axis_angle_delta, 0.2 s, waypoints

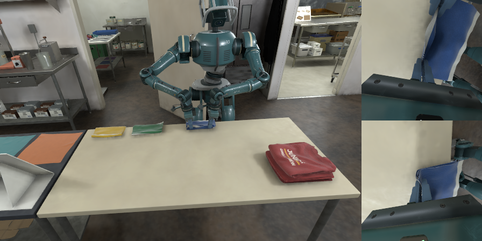R 431 -197 827, 0 16 -99, -100 0 -1, 4. L 435 -82 829, -1 -15 -99, -100 1 1, 4. Base. Camera 1465 -256 1524, -85 0 -53, 3 100 -5

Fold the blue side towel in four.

right position: 0.1 -0.1 0.0; rotation: -0.01 0.61 -0.79 0.4; gripper: 0.5
left position: 0.2 0.1 0.0; rotation: -0.60 -0.19 -0.78 0.6; gripper: 0.0
base: 0.0 0.0 0.0
